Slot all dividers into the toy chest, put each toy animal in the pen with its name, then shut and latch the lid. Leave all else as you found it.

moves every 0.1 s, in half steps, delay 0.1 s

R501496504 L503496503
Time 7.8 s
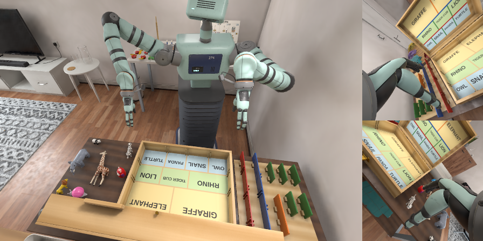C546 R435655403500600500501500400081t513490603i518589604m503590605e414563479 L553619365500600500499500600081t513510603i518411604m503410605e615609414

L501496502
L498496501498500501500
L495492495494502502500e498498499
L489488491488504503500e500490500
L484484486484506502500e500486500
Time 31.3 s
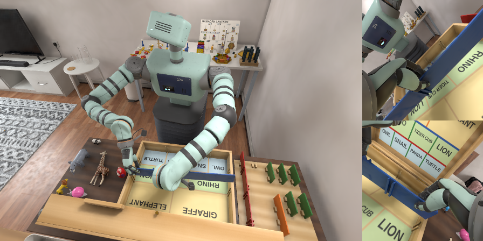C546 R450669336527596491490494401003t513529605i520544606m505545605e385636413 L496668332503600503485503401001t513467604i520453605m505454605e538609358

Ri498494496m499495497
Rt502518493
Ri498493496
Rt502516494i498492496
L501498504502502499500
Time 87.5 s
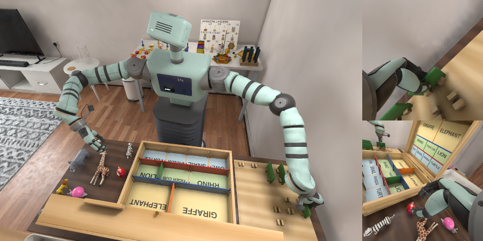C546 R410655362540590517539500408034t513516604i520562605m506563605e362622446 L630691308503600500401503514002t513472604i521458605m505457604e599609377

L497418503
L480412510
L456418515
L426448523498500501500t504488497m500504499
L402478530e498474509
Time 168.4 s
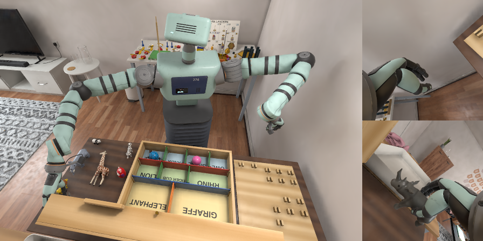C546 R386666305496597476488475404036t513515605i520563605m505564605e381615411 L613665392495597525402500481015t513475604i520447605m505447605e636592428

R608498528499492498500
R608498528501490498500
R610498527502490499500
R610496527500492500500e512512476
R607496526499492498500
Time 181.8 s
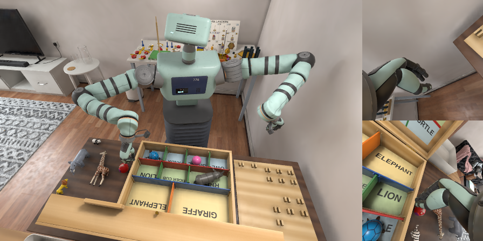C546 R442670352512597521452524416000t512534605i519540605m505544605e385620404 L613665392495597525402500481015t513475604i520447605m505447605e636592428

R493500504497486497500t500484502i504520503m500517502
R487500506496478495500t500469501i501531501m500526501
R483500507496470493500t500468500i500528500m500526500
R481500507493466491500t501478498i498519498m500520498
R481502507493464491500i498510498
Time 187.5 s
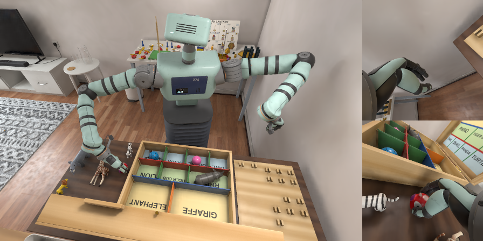C546 R423699356517597517572500431031t513517605i520560605m506561605e376631429 L613665392495597525402500481015t513475604i520447605m505447605e636592428

R501430502
R503414503
R513406502t501513497i499495499
R532408503t501514497i499494499m499492498
R564438505
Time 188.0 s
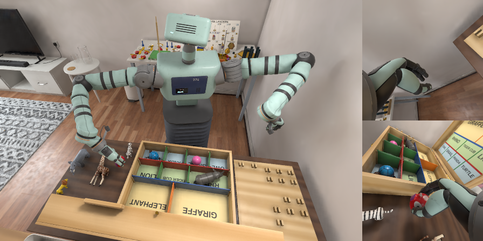C546 R424679356516597517572500431031t513517604i520560605m506561605e375617430 L613665392495597525402500481015t513475604i520447605m505447605e636592428

R591472507
R604488508
R608494507499502498500
R608498507
R610498506
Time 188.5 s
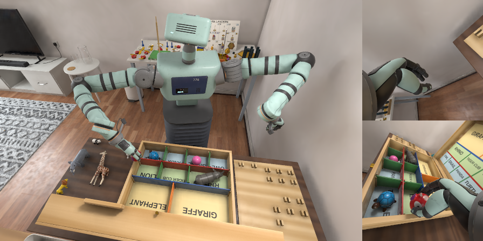C546 R448671358516597517572500430031t513517604i520560605m505561605e377619421 L613665392495597525402500481015t513475604i520447605m505447605e636592428

R610496506
R610496508
R609498509
R608498507500502500500
R609496509
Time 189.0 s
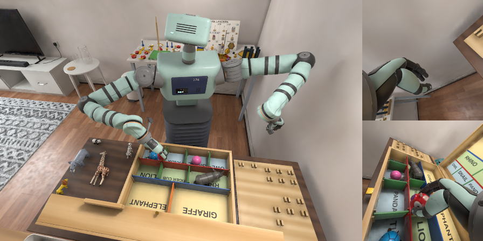C546 R478671359517597517571500430031t513517604i520560605m505561605e388633401 L613665392495597525402500481015t513475604i520447605m505447605e636592428

R609496509498502499500
R608496507
R608498507e598532441
R606498507e602528450
R607498509
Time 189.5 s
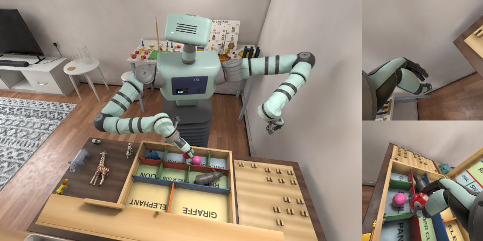C546 R508671360517597517570500429031t513517604i520560605m505561605e412641382 L613665392495597525402500481015t513475604i520447605m505447605e636592428

R607498509499502498500
R604498508
R600502507
R589512506
R560536506
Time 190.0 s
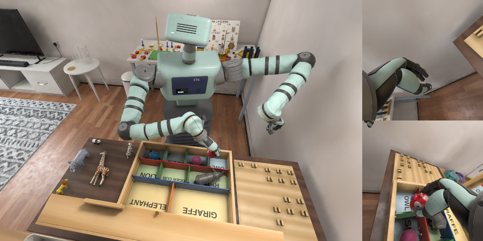C546 R538672362517597517570500428031t513517604i520560605m505561605e441643372 L614665392495597525402500481015t513475604i520447605m505447605e636592428

R530556504
R509568502
R500570500
R499560502
R497548503500502500500t500513497m500492497
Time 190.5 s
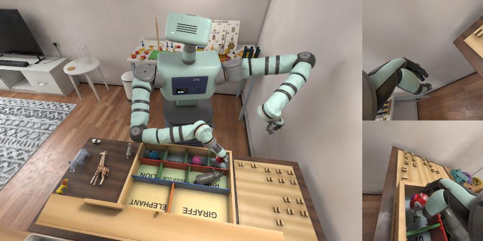C546 R547687362517597517570500428031t513517604i520560605m505561605e449653376 L613665392495597525402500481015t513475604i520447605m505447605e636592428

R497536503
R499526502
hold
R498500501
hold
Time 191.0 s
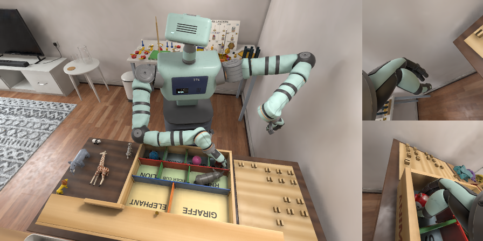C546 R547697363517597517569500428031t513516604i520560605m505561605e449658379 L614665392495597525402500481015t513475604i520447605m505447605e636592428

hold
hold
hold
R497496503
R494496502
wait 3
Rt500507499i500498499m500496499
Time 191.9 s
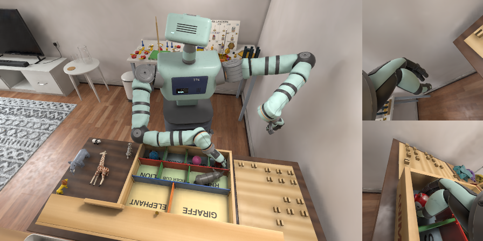C546 R547696362517597517569500428031t513516604i520560605m505561605e448658379 L614665392495597525402500481015t513475604i520447605m505447605e636592428

Rt501500500i500499500m500499500
Rt500499500i500501500m500501500
Rt500499500i500502500m500502500
Rt500499500i500503500m500502500
Rt500498500i500503500m500503500
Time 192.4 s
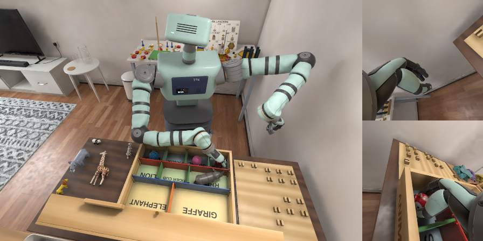C546 R547696362517597517569500428035t513514604i520561605m505563605e448658379 L614665392495597525402500481015t513475604i520447605m505447605e636592428

Rt500494500i500508500m500507500
Rt500495500m500506500
hold
hold
R499484502
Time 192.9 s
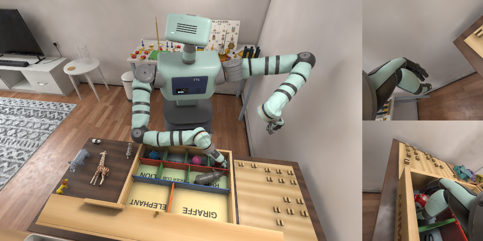C546 R547696362517597517569500428047t513509604i520569605m505569605e448658379 L614665392495597525402500481015t513475604i520447605m505447605e636592428

R499464502
R499446502
R499434502
R488428501500502500500t500495500i500505500m500505500
R473424501501508504500t500491500i500508500m500509500
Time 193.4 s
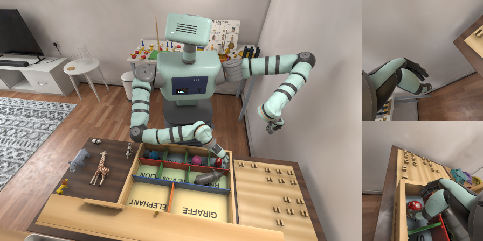C546 R546684362517597516569500427048t513509604i520570605m505570605e449653376 L614665392495597525402500481015t513475604i520447605m505447605e636592428

R451440504504518507500
R426468504505528509500i500504500
R412488504507532510500
R409496503508534512500
R409498503508534512500
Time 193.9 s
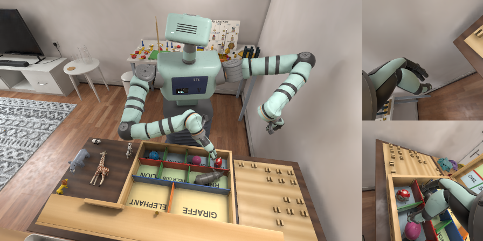C546 R529674363514598517551507414065t513500605i520578605m505578605e438644373 L613665392495597525402500481015t513475604i520447605m505447605e636592428

R407500503508534514500
R407500503506534515500
R407498503506534513500
R407498503508534512500
R407498503508534514500
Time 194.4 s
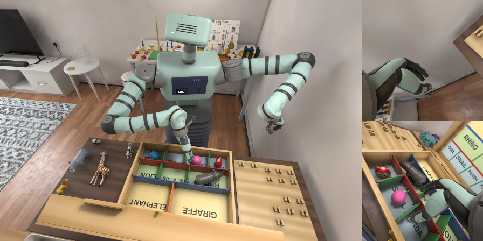C546 R506674363510598518523516404066t513500604i520578605m505578605e422635375 L614665392495597525402500481015t513475604i520447605m505447605e636592428

R407498503508534514500
R409500503508534512500
R407500503508534512500
R407498503508534514500e451470531
R407498503508534514500
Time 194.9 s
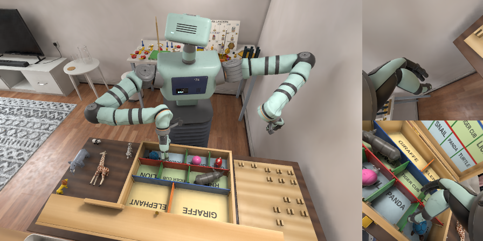C546 R479674364505597523486523404066t513500604i520578605m505578605e406624381 L613665392495597525402500481015t513475604i520447605m505447605e636592428

R409498503506534513500
R409498503506536513500
R407498502508536514500
R407498502508534514500
R407500503508534512500
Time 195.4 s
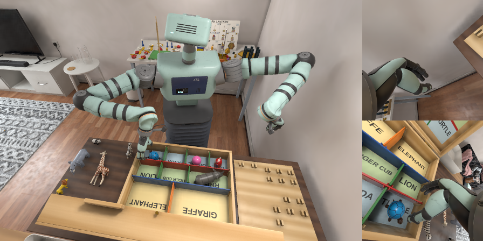C546 R454674365503596528453526416066t513500604i520578605m505578605e393615392 L613665392495597525402500481015t513475604i520447605m505447605e636592428

R407500503508534512500
R407498503506534513500
R407498503506534513500
R409498503508534512500
R409498503506534513500
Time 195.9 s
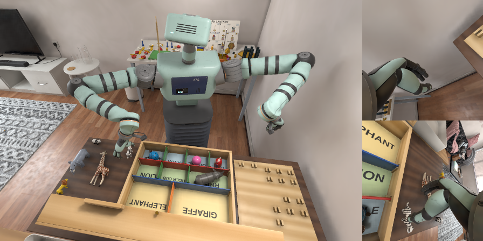C546 R428674365502594533426524437066t513500604i520578605m505578605e385608405 L613665392495597525402500481015t513475604i520447605m505447605e636592428

R409498503506534513500
R409498503506534513500
R409498503506534513500
R409498503506532513500
R410498505508532512500
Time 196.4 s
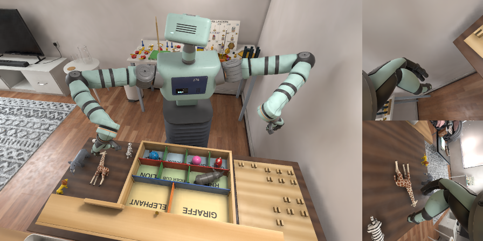C546 R403674366504592538407518467066t513500604i520578605m505578605e381604414 L613665392495597525402500481015t513475604i520447605m505447605e636592428

R410498505506534515500
R409498503506534515500
R409498503506532513500
R411498502506532513500
R416504503506532513500
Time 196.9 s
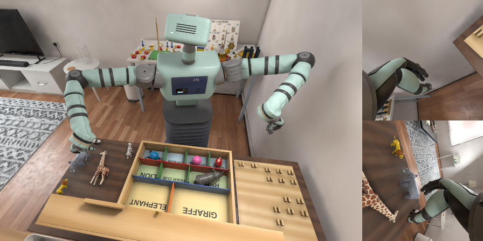C546 R378674366507590543400508499066t513500604i520578605m505578605e380604416 L613665392495597525402500481015t513475604i520447605m505447605e636592428

R422518503505528511500
R440528502503520510500
R470534502502510506500
R490528501
R499512502499500502500
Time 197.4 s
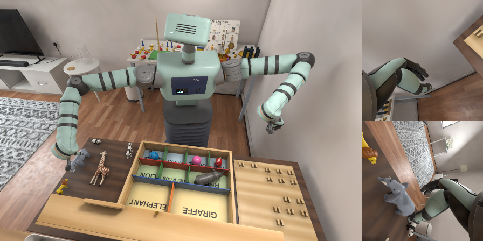C546 R362681367510589545402501519066t513500604i520578605m505578605e381610412 L613665392495597525402500481015t513475604i520447605m505447605e636592428

R502500501
hold
hold
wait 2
R504498501
hold
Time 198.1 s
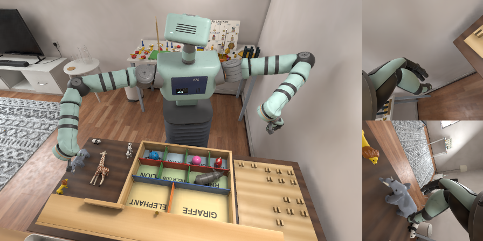C546 R362682367509589544402500519066t513500604i520578605m505578605e381611411 L613665392495597525402500481015t513475604i520447605m505447605e636592428

hold
hold
R501510504
R503524503t500503500i500497500m500497500
R502534501500498500500t500505500i500495500m500495500
R501538502t500505500m500495500
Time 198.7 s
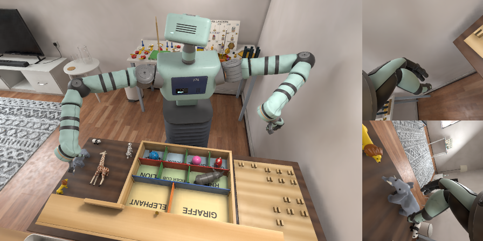C546 R363684367509589545402500519065t513500604i520578605m505578605e381612410 L613665392495597525402500481015t513475604i520447605m505447605e636592428

R502532501i500499500m500498500
R501524502t500511500i500495500m500495499
R501512502t500503500i500499500m500498500
Rt500499500m501500500
Rm500502500
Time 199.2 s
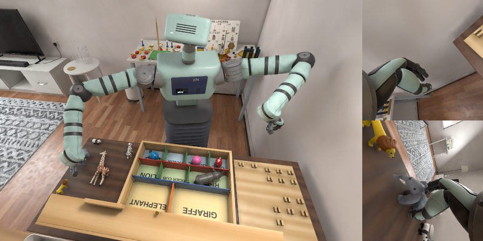C546 R363694367508589545402500518048t513510605i520571605m505571605e382617408 L613665392495597525402500481015t513475604i520447605m505447605e636592428

Rt500502500i500497500m500497500
Rt500504500i500495500m500495500
hold
Rt500504500i500495500m500495500
Rt500504500i500495500m500495500
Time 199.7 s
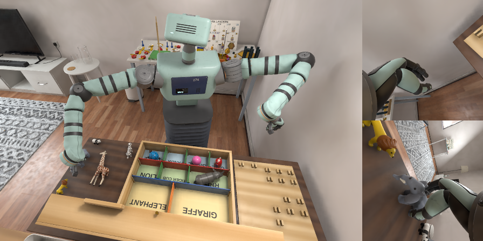C546 R363694367508589545402500518045t513510605i520568605m506568605e382617408 L613665392495597525402500481015t513475604i520447605m505447605e636592428

Rt500504500i500495500m500495500
Rt500504500i500495500m500495500
Rt500504500i500495500m500495500
Rt500499500i500495500m500501500
Ri500495500m500501500
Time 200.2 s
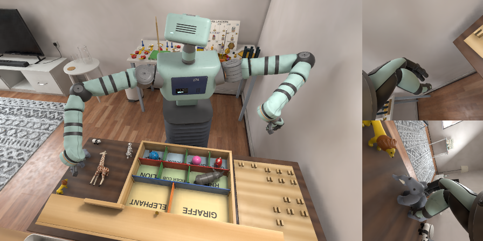C546 R363694367508589545402500518035t513514605i520561605m506563606e382617408 L613665392495597525402500481015t513475604i520447605m505447605e636592428

Rt500509499i500497499m500496499
Rt501517497i499495499m500492498
Rt501513498i499497499m500494499
Rt501513498i499495499
Rt501514497i499494498m499492498
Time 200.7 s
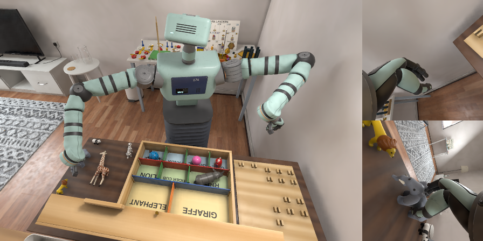C546 R363694367508589545402500518033t513516605i520559606m506562605e382617408 L613665392495597525402500481015t513475604i520447605m505447605e636592428

Rt501515497i499493498
hold
R501492502
R501474502
R501452502
